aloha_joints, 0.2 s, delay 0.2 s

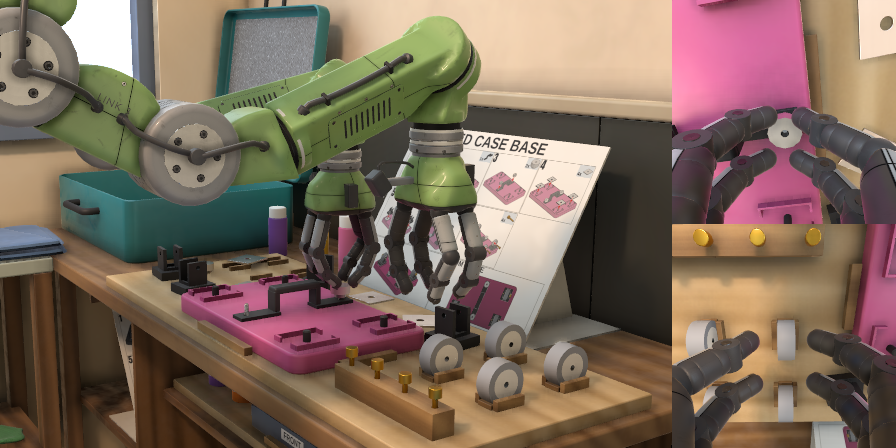R joints 5 -12 62 63 120 148 24, 492 -234 133, 0 0 -100, -2 100 0, 34, tips 18 -25 147, 18 25 147, -18 25 147, -18 -25 146. L joints -20 10 36 58 132 132 -38, 535 29 83, 0 0 -100, 98 -17 0, 10, tips 18 13 146, 18 -13 146, -18 -13 147, -18 12 147. Torso joints 761. Base. Camera -167 -1060 404, 53 83 -19, 84 -54 0
[-0.354, 0.181, 0.636, 1.010, 2.304, 2.298, -0.659, 0.08, 0.018, 0.013, 0.146, 0.018, -0.013, 0.146, -0.018, -0.013, 0.147, -0.018, 0.012, 0.147, 0.089, -0.213, 1.079, 1.101, 2.096, 2.583, 0.411, 0.27, 0.018, -0.025, 0.147, 0.018, 0.025, 0.147, -0.018, 0.025, 0.147, -0.018, -0.025, 0.146, 0.761, 0.000, 0.000, 0.000]

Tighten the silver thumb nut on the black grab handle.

[-0.354, 0.239, 0.510, 1.107, 2.260, 2.360, 0.256, 0.08, 0.018, 0.012, 0.147, 0.018, -0.013, 0.147, -0.018, -0.013, 0.147, -0.018, 0.012, 0.146, 0.089, -0.212, 1.078, 1.100, 2.096, 2.583, 0.411, 0.26, 0.019, -0.025, 0.146, 0.018, 0.026, 0.147, -0.018, 0.025, 0.147, -0.018, -0.025, 0.146, 0.761, 0.000, 0.000, 0.000]
